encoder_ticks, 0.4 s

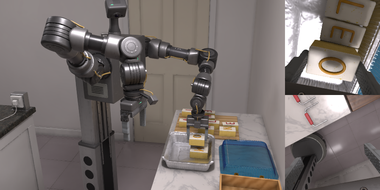R joints -21 128 20 114 -69 29 133, 413 -481 419, 0 0 -100, 0 -100 0, 110. L joints 83 13 -110 99 -70 -10 100, 461 101 112, -1 1 -100, 97 25 -1, 81. Torso joints 914. Base. Camera 910 -1368 932, -43 83 -35, 89 45 -3
1813,3503,2271,3350,1264,2380,3567,110,2992,2193,795,3169,1252,1939,3186,81,914,0,0,2048

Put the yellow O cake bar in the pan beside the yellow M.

1813,3503,2273,3352,1264,2381,3569,110,2993,2094,795,3029,1266,1985,3147,80,913,0,0,2048
